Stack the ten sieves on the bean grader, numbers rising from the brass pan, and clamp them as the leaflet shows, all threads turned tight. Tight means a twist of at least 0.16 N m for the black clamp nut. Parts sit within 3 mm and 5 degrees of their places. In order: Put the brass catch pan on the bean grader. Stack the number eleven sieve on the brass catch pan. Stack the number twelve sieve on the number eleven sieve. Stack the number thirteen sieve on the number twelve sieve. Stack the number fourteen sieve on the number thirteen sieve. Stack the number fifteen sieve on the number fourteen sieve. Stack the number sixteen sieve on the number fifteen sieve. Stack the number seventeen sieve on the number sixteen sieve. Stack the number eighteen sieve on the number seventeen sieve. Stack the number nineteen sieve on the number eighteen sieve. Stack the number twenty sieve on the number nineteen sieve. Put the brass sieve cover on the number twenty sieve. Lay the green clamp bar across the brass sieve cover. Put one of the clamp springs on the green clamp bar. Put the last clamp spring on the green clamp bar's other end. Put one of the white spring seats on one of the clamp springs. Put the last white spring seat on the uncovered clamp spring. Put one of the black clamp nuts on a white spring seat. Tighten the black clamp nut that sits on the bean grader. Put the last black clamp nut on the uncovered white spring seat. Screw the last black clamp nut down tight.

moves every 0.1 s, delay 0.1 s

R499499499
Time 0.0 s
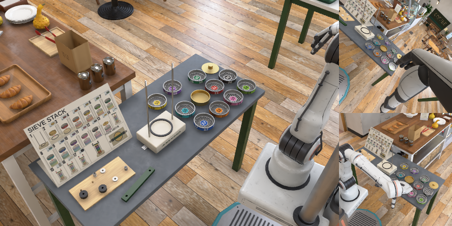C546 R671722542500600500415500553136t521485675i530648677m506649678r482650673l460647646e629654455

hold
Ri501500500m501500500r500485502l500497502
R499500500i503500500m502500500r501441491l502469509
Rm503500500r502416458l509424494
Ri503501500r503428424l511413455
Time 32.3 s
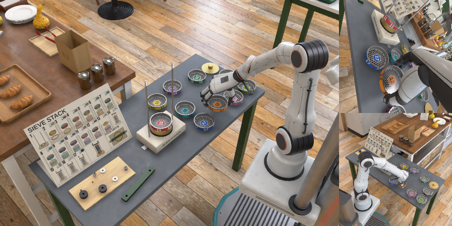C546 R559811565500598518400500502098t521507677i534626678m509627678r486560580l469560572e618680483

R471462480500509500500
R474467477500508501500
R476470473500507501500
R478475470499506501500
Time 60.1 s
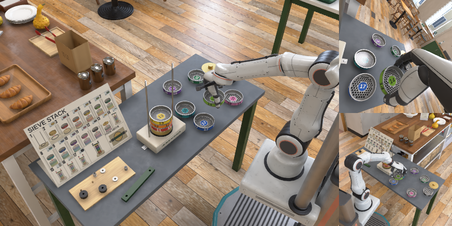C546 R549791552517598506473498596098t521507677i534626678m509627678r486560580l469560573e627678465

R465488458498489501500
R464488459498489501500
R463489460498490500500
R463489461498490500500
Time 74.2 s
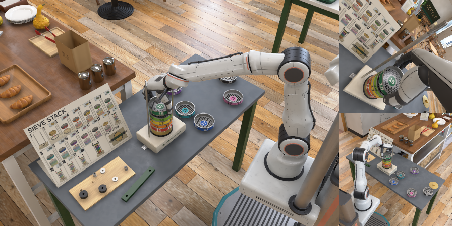C546 R486778525512598513426500568099t522506677i534626678m509627678r486560580l469559572e602681473

hold
R502499501
hold
R502499501
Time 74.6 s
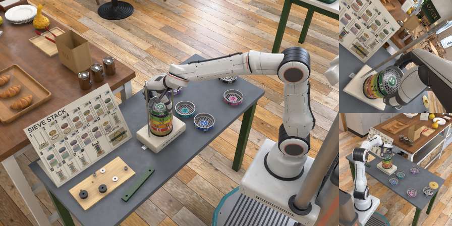C546 R486778526512598513426500567099t522506677i534626678m509627678r486560580l469559572e602681473

hold
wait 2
R501501500
R501504500
R502507500500501500500
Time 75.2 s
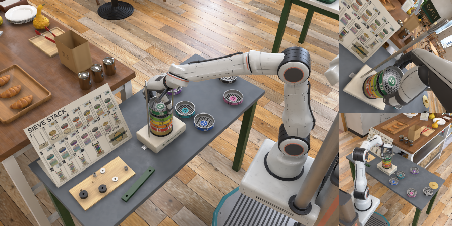C546 R486778526512598513426500567099t522506677i534626678m509627678r486560580l469559572e602681473

R502507500
R501505500
R501502499t499514500m500493500r500501499
R501501499
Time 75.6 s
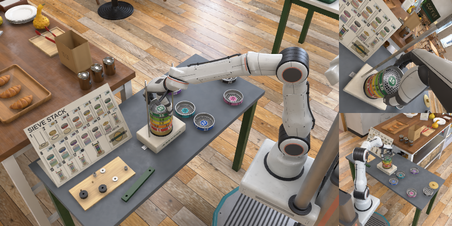C546 R487782526512598512427500568099t522506677i534626678m509627678r486560580l469559572e601681474

R501501500
hold
hold
hold
R502499500500499500500t500507500i500497500m500496500
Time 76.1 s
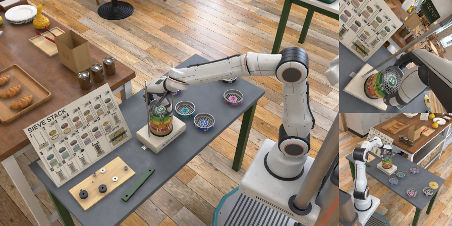C546 R487782526512598513427500568099t521506677i534626678m509627678r486561579l469559572e601681474

Rt500499500i500499500m500499500
Ri500501500m500501500
R501497500t500499500i500502500m500502500
R501490499t500499500i500503500m500503500
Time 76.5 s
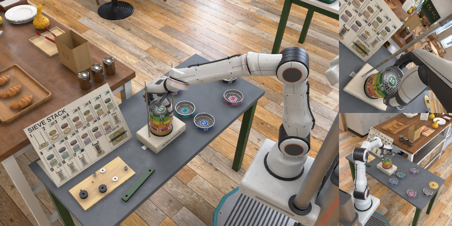C546 R487782526512598513426500567102t521504677i534627678m509627678r486561579l469559572e601681474

R503482498t500498500i500503500m500503500
R508476493500497500500t500492500i500508500m500508500r500500504l501498503
R514474487500493500500r500498505l501496505
R520474482500490500500t501495500r500497510l501497508
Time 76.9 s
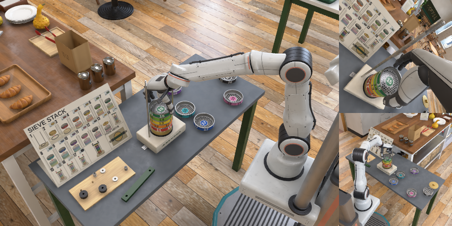C546 R488776524512598513425500566109t520501677i534631678m509632678r486561580l469559573e605680473

R524478480500489500500i499502500l500499504
R529483481499487500500r500500505l501500503
R533488484499487499500r500500503l501500502
R537495491499488499500r500500503
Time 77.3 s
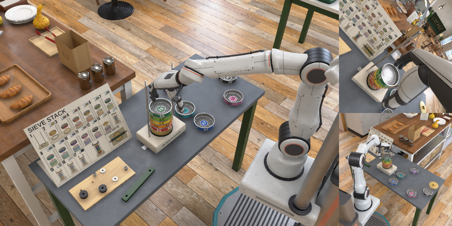C546 R497767516509598515415499553120t521496677i534637678m509637678r486558590l469556580e621678468

R540502499499488500500l500500503
R543510510499490500500r500499502
R543516518499491499500l500500503
R538519523499493499500
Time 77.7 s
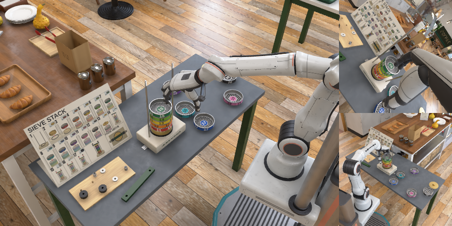C546 R514767516505598517407499537120t521496677i533637678m509637678r486557593l469556583e638680462

R532519527499495499500
R525517528500497499500
R520517530500498499500
R514519533500497499500
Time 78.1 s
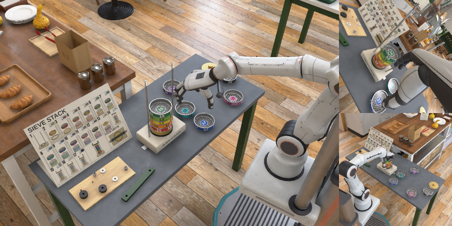C546 R528775527504599516404499529120t521496677i533637678m509637678r486557594l469556585e640681456

R507522535501497499500
R500524536501496500500
R495526534501495500500
R490527532501494500500
